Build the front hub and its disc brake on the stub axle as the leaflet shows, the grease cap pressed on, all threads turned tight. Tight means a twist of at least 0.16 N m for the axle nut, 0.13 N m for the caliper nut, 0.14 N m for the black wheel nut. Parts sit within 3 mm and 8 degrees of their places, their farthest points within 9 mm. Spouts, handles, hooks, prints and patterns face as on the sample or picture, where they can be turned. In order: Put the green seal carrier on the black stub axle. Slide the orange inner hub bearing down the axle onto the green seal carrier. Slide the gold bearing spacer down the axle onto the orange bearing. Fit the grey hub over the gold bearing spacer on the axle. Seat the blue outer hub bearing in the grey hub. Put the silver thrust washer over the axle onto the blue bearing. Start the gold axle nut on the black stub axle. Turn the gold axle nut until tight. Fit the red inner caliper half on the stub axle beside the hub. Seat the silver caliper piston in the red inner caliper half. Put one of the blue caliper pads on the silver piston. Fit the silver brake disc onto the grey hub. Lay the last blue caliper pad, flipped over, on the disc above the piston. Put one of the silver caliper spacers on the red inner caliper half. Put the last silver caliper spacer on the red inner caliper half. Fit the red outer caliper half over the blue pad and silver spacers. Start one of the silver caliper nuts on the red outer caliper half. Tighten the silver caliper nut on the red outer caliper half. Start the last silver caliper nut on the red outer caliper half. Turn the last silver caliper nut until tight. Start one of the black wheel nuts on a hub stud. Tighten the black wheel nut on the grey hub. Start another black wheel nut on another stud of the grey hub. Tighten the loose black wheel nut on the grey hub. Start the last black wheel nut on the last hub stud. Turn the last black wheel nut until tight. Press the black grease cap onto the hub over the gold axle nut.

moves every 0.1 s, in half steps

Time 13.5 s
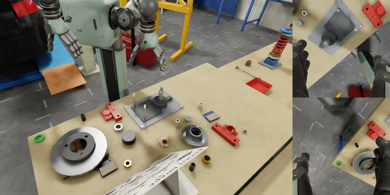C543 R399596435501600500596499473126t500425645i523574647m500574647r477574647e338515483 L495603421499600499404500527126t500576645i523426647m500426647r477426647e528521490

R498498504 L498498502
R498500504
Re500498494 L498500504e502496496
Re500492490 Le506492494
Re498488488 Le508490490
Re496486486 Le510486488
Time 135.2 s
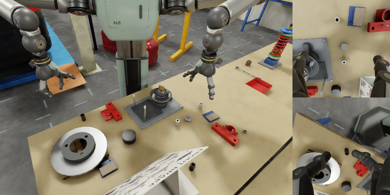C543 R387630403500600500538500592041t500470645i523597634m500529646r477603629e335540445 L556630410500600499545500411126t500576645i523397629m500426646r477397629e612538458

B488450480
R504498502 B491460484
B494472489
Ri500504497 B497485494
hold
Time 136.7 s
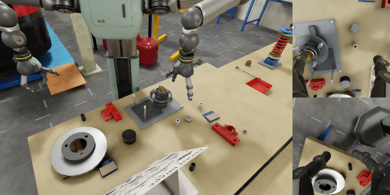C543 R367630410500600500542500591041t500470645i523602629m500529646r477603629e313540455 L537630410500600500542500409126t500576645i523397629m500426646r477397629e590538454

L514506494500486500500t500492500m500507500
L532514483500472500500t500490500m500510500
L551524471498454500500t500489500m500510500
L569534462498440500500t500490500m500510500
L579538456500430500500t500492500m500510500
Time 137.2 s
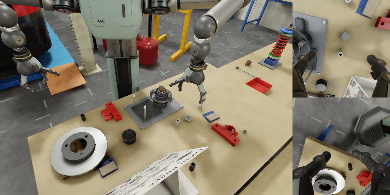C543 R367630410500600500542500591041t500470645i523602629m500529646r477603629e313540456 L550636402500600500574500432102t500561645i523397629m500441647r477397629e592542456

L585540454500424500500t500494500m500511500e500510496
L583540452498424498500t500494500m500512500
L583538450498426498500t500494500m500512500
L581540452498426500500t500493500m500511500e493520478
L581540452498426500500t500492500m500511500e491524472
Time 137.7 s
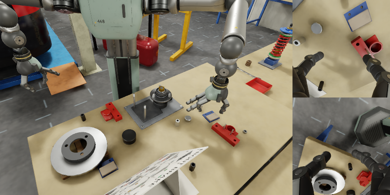C543 R367630410500600500542500591041t500470645i523602629m500529646r477603629e313541456 L573648388499600501600501498076t500553645i523397629m500458647r477397629e591546453

L583542452498424498500t500491500m500505500e487526464
L579540454498428498500t500491500m500505500e485526462
L571536458498434498500t500491500
L557526467498448498500t500491500m500503500
L537516477498466498500t500496500m500501500
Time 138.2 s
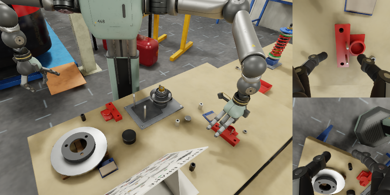C543 R367630410500600500542500591041t500470645i523602629m500529646r477603629e313541456 L593658377500600500584500554058t500541646i523397629m500465647r477397629e587553443

L520508490498480500500t500498499i500502501m500507499r500501501
Li500501500m500501500r500499500
L500498502t500496500i500499500
Lt500496500
hold
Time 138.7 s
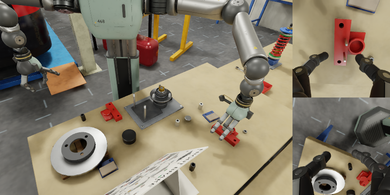C543 R367630410500600500542500591041t500470645i523602629m500529646r477603629e313541456 L594658376500600500581500559053t500537645i523397629m500466647r477398630e586554442

L498504502m500499500
L498516504
L500528504500498500500
L500540504
L498542506
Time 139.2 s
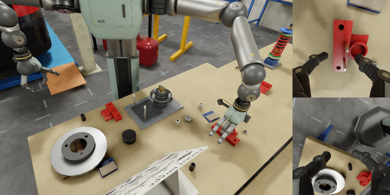C543 R367630410500600500542500591041t500470645i523602629m500529646r477603629e313541456 L594666376500600500581500559053t500536645i523397629m500466647r477398630e585556441

L498536504
L498528502
L498522502
L498514504t500496500m500504500r500499499
Lt500495500m500505500
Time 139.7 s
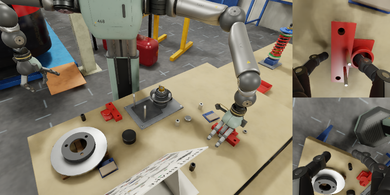C543 R367630410500600500542500591041t500470645i523602629m500529646r477603629e313541456 L594672376500600500581500559050t500535645i523397629m500467647r477399630e584560439

Lt500495500m500505500
L500498502t500495500m500505500
Lt500495500m500505500
Lt500495500m500505500
Lt500495500m500505500
Lt500495499i500501501m500507498r500499499
Lt500487496i500504504m500519493r500501501
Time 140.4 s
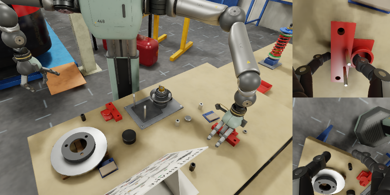C543 R367630410500600500542500591041t500470645i523602629m500529646r477603629e313541456 L594672377500600500581500559038t500529645i523398629m500474647r477399631e584560439

Lt500480493i500506505m500530488r500504504
Lt500478492i500506505m500531487r500507506
L498496502t500478492i500506505m500532486r500507506
L498492502500500500500i500506505r500506505
L500490502i500507505r500505504
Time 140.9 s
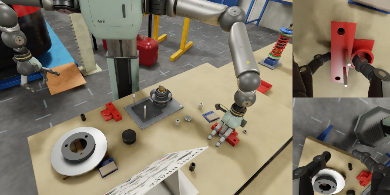C543 R367630410500600500542500591041t500470645i523602629m500529646r477603629e313541456 L594672377500600500581500559035t500528645i523405636m500475646r477407637e584560439

L500486500
L498480502
L492470504i500504503r500501501
L484456506i500505503
L464450513i500503502e510474516
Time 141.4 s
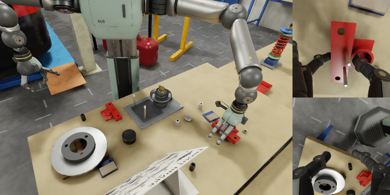C543 R367630410500600500542500591041t500470645i523602629m500529646r477603629e313541456 L593667377500600500581500559035t500528645i523413641m500475646r477411640e586558441

L440452519i500500499e510474520
L421456526i500501500e512478520
L407456530500500498500
L399454532i500505502
L397454534
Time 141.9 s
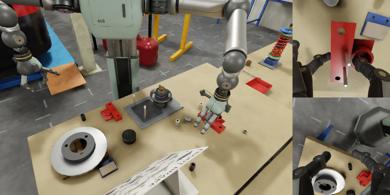C543 R367630410500600500542500591041t500470645i523602629m500529646r477603629e313540456 L571656383501600499580500559035t500528645i523416642m500475646r477411640e589552447

L397458534i500505502
L397460532500502500500i500504502
L393462533e485482474
L393464535e481480466
L393468535e477484459
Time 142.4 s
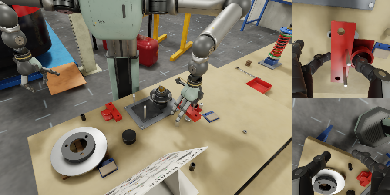C543 R367630410500600500542500591041t500470645i523602629m500529646r477603629e313541456 L543646392501600499581500559035t500527645i523422645m500475646r477411640e587549443

L391472535e467476449
L393476535e457468441
L393476535500502500500e448468437
L393480535e440474433
L393484535e430464432
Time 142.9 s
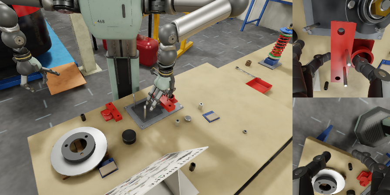C543 R367630410500600500542500591041t500470645i523602629m500529646r477603629e313540456 L513640401501600500581499558035t500527645i523423645m500475646r477411640e574542428

L397484532500500502500e422464436
L409486528e423480444
L423490526e433490454
L438498521e443498463
L460506515e459506475
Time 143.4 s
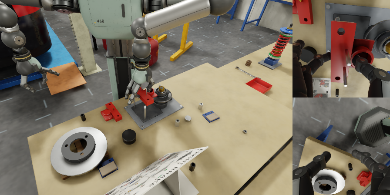C543 R366630410500600500542500591041t500470645i523602629m500529646r477603629e313540456 L489638408501600500581499558035t500527645i523423645m500475646r477411640e555536413

L480510508e480508486
L494508504e492506494
hold
hold
hold
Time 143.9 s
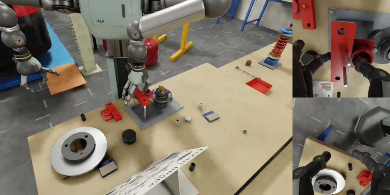C543 R367630410500600500542500591041t500470645i523602629m500529646r477603629e313541456 L487640409500600500581500558035t500527645i523423645m500475646r477411640e552538411

hold
hold
hold
L504496500
hold
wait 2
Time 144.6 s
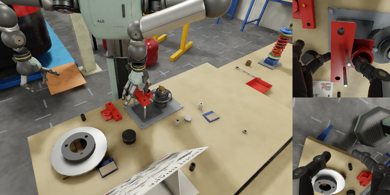C543 R367630410500600500542500591041t500470645i523602629m500529646r477603629e313541456 L487640409500600500582500558035t500527645i523423645m500475646r477411640e552538411

L504502506500500502500
L504506508
L504510506502500502500
L502510504
L502512502
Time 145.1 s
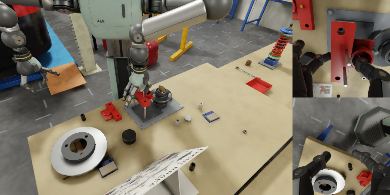C543 R367630410500600500542500591041t500470645i523602629m500529646r477603629e313541456 L487643409499600501581500558035t500527645i523423645m500475646r477411640e554540412

L500510502
L500506502
hold
hold
hold
L502508504
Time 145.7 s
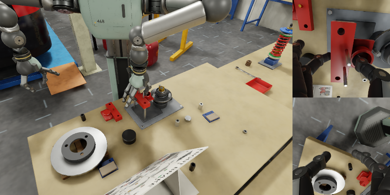C543 R367630410500600500542500591041t500470645i523602629m500529646r477603629e313541456 L487645409499600501581500558035t500527645i523423645m500475646r477411640e553541411

L502522502
L500540502
L500552502
L500558504e490536490
L500556504e486536490
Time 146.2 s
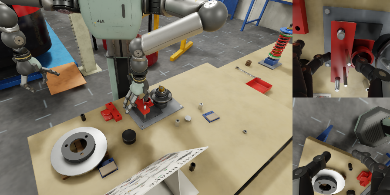C543 R367630410500600500542500591041t500470645i523602629m500529646r477603629e313541456 L487657409499600501581500558035t500527645i523423645m500475646r477411640e551550409

L498552504e488536492
Re502504496 L500550504500502502500e492536496
L500536504
L498518504
L498508504
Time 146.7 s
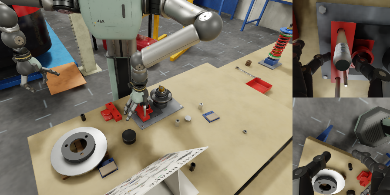C543 R367630410500600500542500591041t500470645i523602629m500529646r477603629e313541456 L487669409499600501582500557035t500527644i523423645m500475646r477411640e550557408

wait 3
L500502504t500489497m500517495
Lt500499500m500501500
L500500504t500501500m500499500
hold
Lt500501500m500499500
Lt500501500
Lt500505500i500498499m500495500r500499499
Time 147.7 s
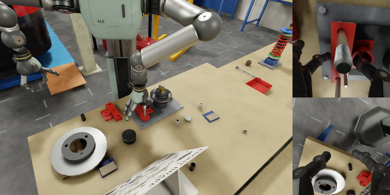C543 R367630410500600500542500591041t500470645i523602629m500529646r477603629e313541456 L487669409499600501582500557040t500530644i523422645m500472647r477411640e549557408

L500498504t500507500i500487493m500494500r500493495
L502488504t500508500i500483491r500490492
L504472502i500484490
L506444500498498500500t500501501i500488491
L512420500498494500500i500493494
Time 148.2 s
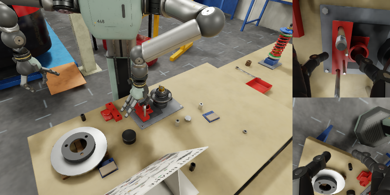C543 R367630410500600500542500591041t500470645i523602629m500529646r477603629e313541456 L488660409498600501581501558052t500537645i523405636m500467647r477405636e551554409

L532404497500486498500i500491492e537432525
L552402495500478498500t500499500i500493494m500502500r500492493e557430543
L576420490500468500500t500499500e578450562
L600448488500458500500t500493499i500498498m500510498r500494495e592476578
L612482485500454498500t500498500i500498498m500501500r500495495e586500578
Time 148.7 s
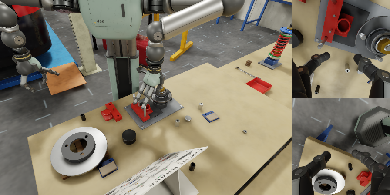C543 R367630410500600500542500591041t500470645i523602629m500529646r477603629e313541456 L506640406498600500562501579043t500533645i523400631m500472646r477402633e569539423

L614512485502452498500t500499500i500498498r500497497e574520574
L612532485500452498500i500496497m500496501r500496496e566530572
L608544485500454498500r500496496e556534567
L606554485500456498500i500498498r500493494e541534557
L598558488500458498500e531534547
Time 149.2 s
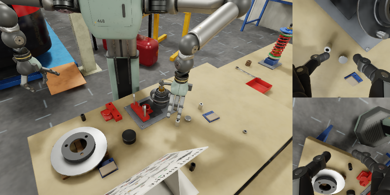C543 R367630410500600500542500591041t500470645i523602629m500529646r477603629e313541456 L536651402499600501523500597046t500533645i523397629m500469647r477400631e586547442

L586556490498462498500r500496496e521530536
L572550490498468498500r500499499e517532528
L550536493498478498500e510526518
L532524497500486500500r500497498
L512508500
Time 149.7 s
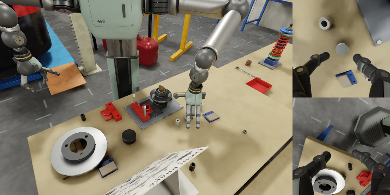C543 R367630410500600500542500591041t500470645i523602629m500529646r477603629e313541456 L551662400500600500500500600047t500533645i523397629m500469647r477398630e590554450

L502500502r500499499
L498498502
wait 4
L498498502
hold
hold
hold
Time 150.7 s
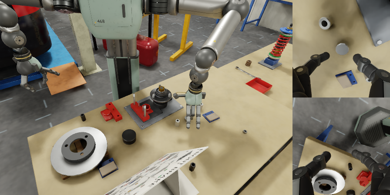C543 R367630410500600500542500591041t500470645i523602629m500529646r477603629e313541456 L551662400500600500500500600047t500533645i523397629m500469647r477397629e590554450

L500508502500498500500
L502518504
L502528506500496500500
L502532506
L502530504498498500500
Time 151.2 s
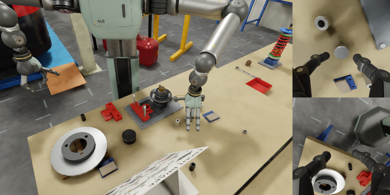C543 R367630410500600500542500591041t500470645i523602629m500529646r477603629e313541456 L551668400500600501498499600047t500533645i523397629m500469647r477397629e590556449

L502524502
L500520502
L498516500t500498500m500502500
L498508502t500495500m500505500
Lt500491500m500509500
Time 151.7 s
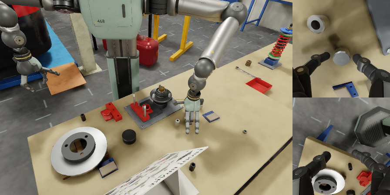C543 R367630410500600500542500591041t500470645i523602629m500529646r477603629e313541456 L552673400500600500497500600043t500532645i523397629m500471647r477397629e589558447

Lt500489500m500511500
Lt500488500m500511500
Lt500492498i500502502m500512496r500502501
Lt500482492i500506505m500529486r500505504
Lt500472486m500543474r500506505
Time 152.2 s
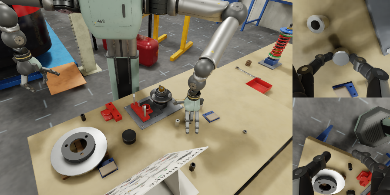C543 R367630410500600500542500591041t500470645i523602629m500529646r477603629e313541456 L552673400500600500497500600029t500525645i523399631m500478647r477400631e589558447

Lt500471485i500506505m500543474r500506505
L500494502t500469485i500506505m500544474r500506505
L500490502i500506505r500507505
L500484502t500470486i500507505r500507504
L500476502r500507504
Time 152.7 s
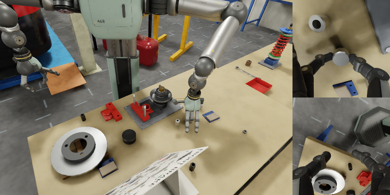C543 R367630410500600500542500591041t500470645i523602629m500529646r477603629e313541456 L552671400500600500497500600027t500523644i523408638m500478646r477410639e589558448

L498462502500502498500r500507504
L496444502500510498500i500502501r500507504
L492428504500526500500i500502501r500507504
L484418506502542500500i500503501r500506503
L480424508502558500500i500503502
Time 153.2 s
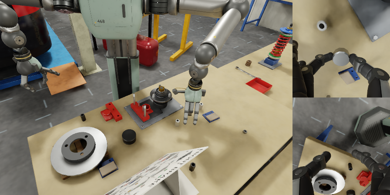C543 R367630410500600500542500591041t500470645i523602629m500529646r477603629e313541456 L550656401500600500516500599027t500523644i523414641m500478646r477420644e591553452

L474438507502568500500i500504502r500503501
L472452509502574498500
L472462509502578498500e492480484
L472472509502578500500i500503501e494482486
L472478509502576500500e492486484
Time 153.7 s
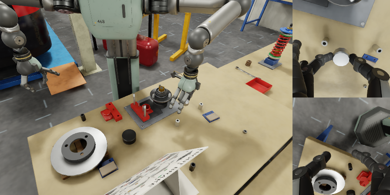C543 R367630410500600500542500591041t500470645i523602629m500529646r477603629e313541456 L542644403501600500575500566027t500523644i523418644m500478646r477423645e590549451

L472482511502576500500i500503501e494488484
L474484511502578500500e492490484
L474486509500576500500e490490484
L472490509502576500500e492492482
L472488509502576500500e490490480
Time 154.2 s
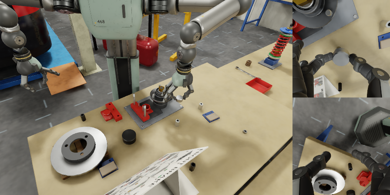C543 R367630410500600500542500591041t500470645i523602629m500529646r477603629e313541456 L535640405501600499600499500027t500523644i523421645m500478646r477423645e588546447

L474490509502572500500e492490482
L484494506500544500500
L494496504500516500500
hold
hold
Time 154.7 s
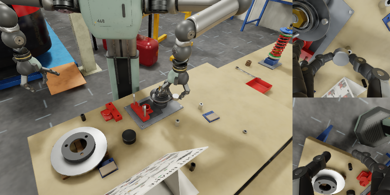C543 R367630410500600500542500591041t500470645i523602629m500529646r477603629e313541455 L531639406501600500594499465027t500523644i523421645m500478646r477423645e587545445

hold
hold
L488496504500532500500
L476492509500564500500
L472492511500576500500
L472492509502578500500e485490478
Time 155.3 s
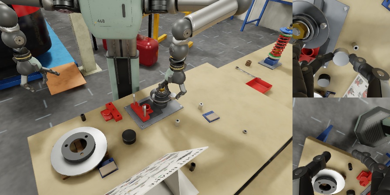C543 R367630410500600500542500591041t500470645i523602629m500529646r477603629e313541455 L527638407501600499574499433027t500523644i523421645m500478646r477423645e586544443

L472494509502578500500e485484478
L472494509500578500500
L472494509500578500500
L472494509500578500500
L472496509502576500500
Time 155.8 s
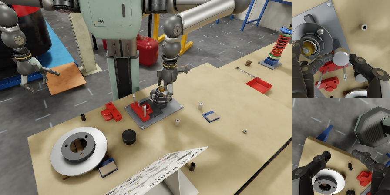C543 R367630410500600500542500591041t500470645i523603629m500529646r477603629e313541455 L520637409500600499511499401027t500523644i523421645m500478646r477423645e582542437

L472498509502576500500e481488476
L472498511500576500500e481488478
L472498511500578500500e481492478
L472500509500578500500e483494478
L474502509502576500500e479494476
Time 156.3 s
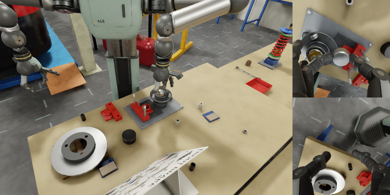C543 R367630410500600500542500591041t500470645i523602629m500529646r477603629e313541456 L512637411500600499442499419027t500523644i523421645m500478646r477423645e577540431

L474502511502576500500e477494477
L472502509502576502500e477494479
L472502509500578502500
L474502509500576500500
L474504511500576500500
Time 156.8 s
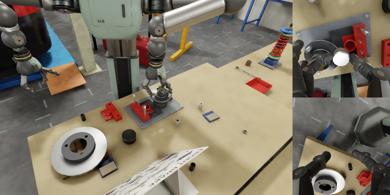C543 R367630410500600500542500591041t500470645i523602629m500529646r477603629e313541456 L504638412499600500403499478027t500523644i523421645m500478646r477423645e571538425

L472510511502578500500
L472520509502578500500e469504471
L472530509500576502500e469510473
L476546509500570502500
L480558508500558500500
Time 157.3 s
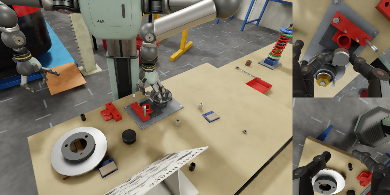C543 R367630410500600500542500591041t500470645i523602629m500529646r477603629e313541456 L497646414499600501411498546027t500523644i523421645m500478646r477423645e563541417

L488562506500538500500
L494556504500520502500
L500540504
L500524504500502500500
hold
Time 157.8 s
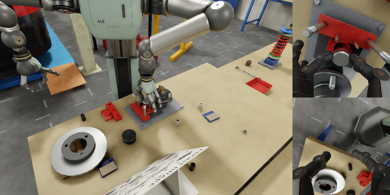C543 R367630410500600500542500591041t500470645i523602629m500529646r477603629e313541456 L495659415499600501422498563027t500523644i523421645m500478646r477423645e559550414

L500502502
L502498500
hold
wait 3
L502498502
hold
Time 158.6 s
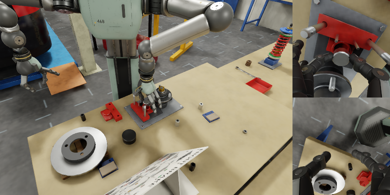C543 R367630410500600500542500591041t500470645i523602629m500529646r477603629e313541456 L495659415499600501422498563027t500523644i523421645m500478646r477423645e559551414

hold
L500500500498500498500
L498504500498500496500
L498510500
L500514502500500498500
L502516504
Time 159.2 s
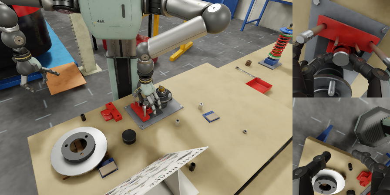C543 R367630410500600500542500591041t500470645i523602629m500529646r477603629e313541456 L495661414501600500422501563027t500523644i523421645m500478646r477423645e557552412

L502516504
L502514502
L500512500
L500514502
L502518502e496508496
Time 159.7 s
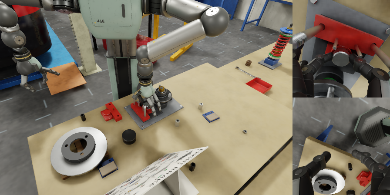C543 R367630410500600500542500591041t500470645i523602629m500529646r477603629e313541456 L495664415501600500422501563027t500523644i523421645m500478646r477423645e556554411

L502520502e498508494
L502522502
L502522502
L502522502
hold
